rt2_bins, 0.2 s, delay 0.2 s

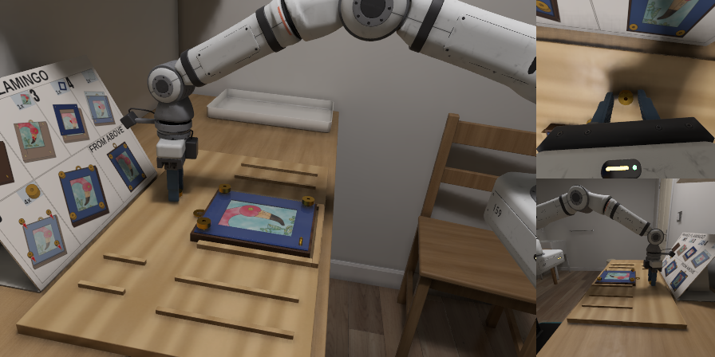R 770 -123 34, -1 0 -100, 11 -99 0, 40. Camera 543 618 444, 5 -90 -44, -99 -9 8

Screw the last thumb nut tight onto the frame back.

0 128 129 128 129 127 128 254
